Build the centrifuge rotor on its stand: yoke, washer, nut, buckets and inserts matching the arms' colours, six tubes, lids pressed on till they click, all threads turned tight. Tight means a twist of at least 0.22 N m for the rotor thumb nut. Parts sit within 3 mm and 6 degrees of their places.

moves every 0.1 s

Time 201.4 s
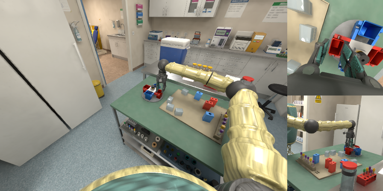C539 R537630433501600500418500557046e626578353 E488540

R511496497500504500500
R517500496500506500500
R521498495500508500500
R525499493500510500500
R530499492500512500500
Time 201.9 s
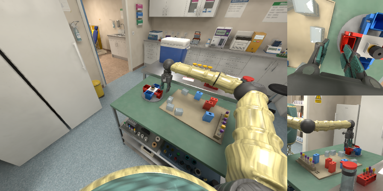C539 R548629430501600500427500568046e633576348 E488540

R535500491500514500500
R539499490500515500500e525504478
R544499489500517500500
R547500488500518500500
R548500488500518500500
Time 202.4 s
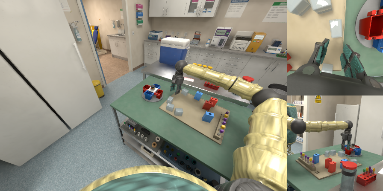C539 R571630425500600500451500587046e647577335 E488540

R548499488500519499500
R548499488500519499500
R548499488500519500500e523504470
R549499488500519500500
R549500487500519500500
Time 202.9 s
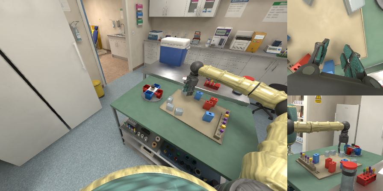C539 R597629419500600500485500599046e660577318 E488540

R548499487500519500500
R548499488500519499500
R548499488500518499500
R548499488500518500500
R546499488500518500500
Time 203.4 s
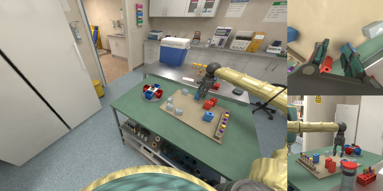C539 R624629412499600500519500598046e669577303 E488540

R543499489500517499500
R538499490500515499500
R533499491500513500500
R527499492500511500500
R523498493500510499500
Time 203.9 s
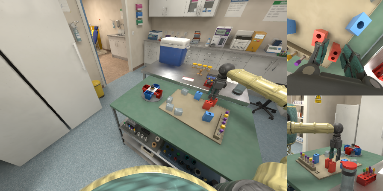C539 R641630408499600500544500590046e671577292 E488540

R518498495500508499500
R513498496500506499500
R507498496500504499500
R502498497500503499500
hold
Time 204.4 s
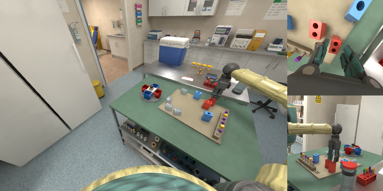C540 R645630405500600500552500586046e669577288 E488540

hold
hold
hold
hold
R496499500
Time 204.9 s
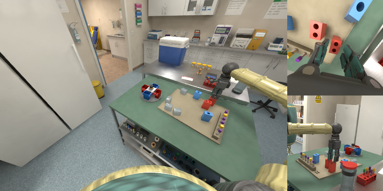C540 R643630405500600500552500586046e668577288 E488540

R495499500
hold
hold
hold
R500508499500499501500
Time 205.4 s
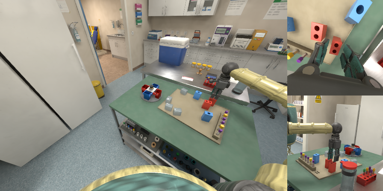C540 R643629405500600500552500586046e669577289 E488540

R501514499
R501516499
R501514500
R501509500
hold
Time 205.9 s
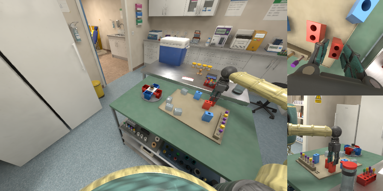C540 R645635405500600500551500586046e671578288 E488540

hold
hold
hold
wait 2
R500501500
R501501500
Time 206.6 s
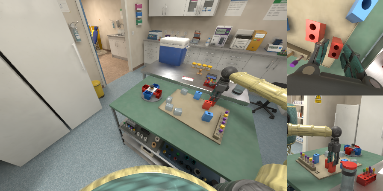C540 R646636406499600500551500586046e671578288 E488540

hold
R498500499
hold
R498500499500500499471
hold
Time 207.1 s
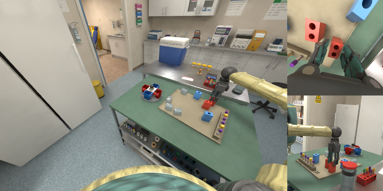C540 R645636405500600500551500586040e670578288 E488540

hold
hold
R498498500
R497493500
R496485501500501500500
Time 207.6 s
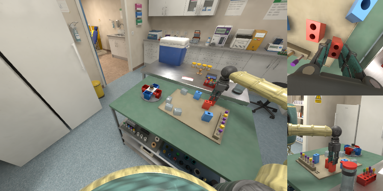C540 R644634405500600500551500586033e670578288 E488540

R491472502500502500500
R485461504500504500500
R479456506500506500500
R474455508500507500500e494497517
R468459510500509500500e493499520
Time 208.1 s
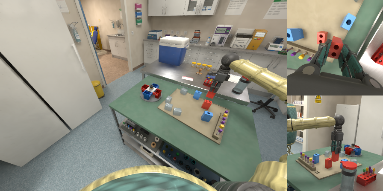C540 R634612408500600501559500580033e666575293 E488540

R463467511500511500500e490496523
R457479513500512500500e489494524
R454489515500514500500e488497525
R450497517500516500500
R447501518500517500500
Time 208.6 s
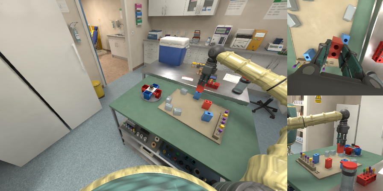C540 R611605416500600500578500562033e660572309 E488540

R446502518500517500500
R447502518500517500500
R448501518501517500500e480501529
R449501519501517500500
R451502519500517501500
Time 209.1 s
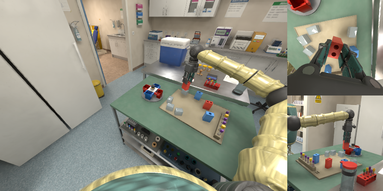C539 R586604427501600500594499534033e653570328 E488540

R452502519500517501500
R451502519501517501500
R447500518501517500500e468500532
R443498517501517500500
R443499517501517500500
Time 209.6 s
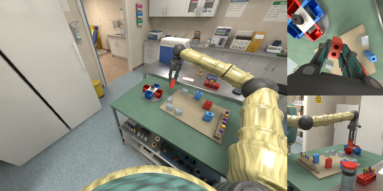C539 R558605437500600500600500502033e635569345 E488540

R444499517501517500500
R447499517501517500500
R448499518501517500500e459498527
R446499518501517500500e457499526
R448499516501516500500e458498523
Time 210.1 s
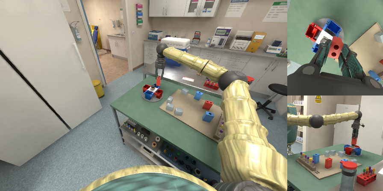C539 R529605446500600500596500470033e614567360 E488540

R452499515501515500500
R459499513501513500500
R464499512500511500500
R469501510500510500500
R474502508501508500500
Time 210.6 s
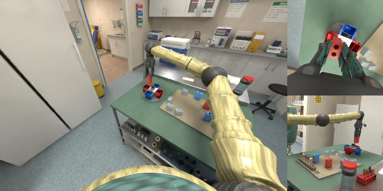C539 R509605453500600499587499450033e594565368 E488540

R481505506501506500500
R486508504501505500500
R491511503
R494511501500501500500
R498509500
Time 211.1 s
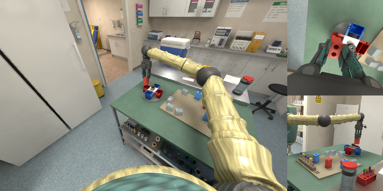C539 R503610455500600500583500445033e588567371 E488540

R499506499
R500503499
R500501499
R500500500
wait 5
R500499499
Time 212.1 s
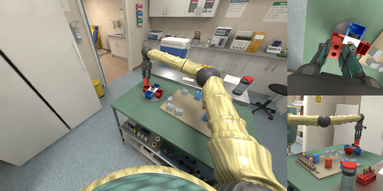C539 R504612455500600500583500445033e588568371 E488540

hold
hold
hold
R500504501498501503500
R501508502495501505500e499511501
R502510503494500505500e498513501
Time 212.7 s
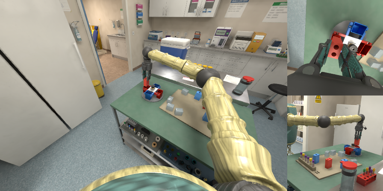C539 R504614456497600496583501444033e588570371 E488540

R502509503495500503500
R501506501497500502500
R500502500
R501500501
R502501502
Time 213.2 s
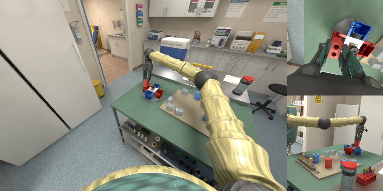C539 R505617457493599491583501444033e587573371 E488540

R500502501501500499500
R498503498504500497500
R497504495506500496500
R497506495506500496500
R498507496
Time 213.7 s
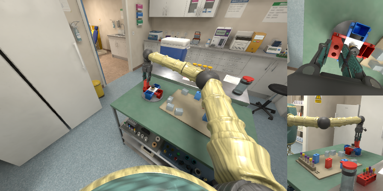C539 R504618456497600499583501444033e589572371 E488540

R498506499501500499500
hold
R499505500
hold
R499510500
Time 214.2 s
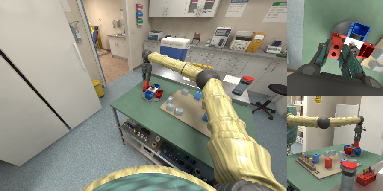C539 R504618455498600500583501444033e589572371 E488540

R499518500500500500500
R499526499500500499500
R500531500
R500533500
R500531500
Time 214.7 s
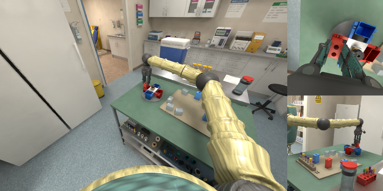C539 R504626456499600501583501444033e589575371 E488540

R500528500
R500524499
R500521499
R500518499
R500516499e501510499
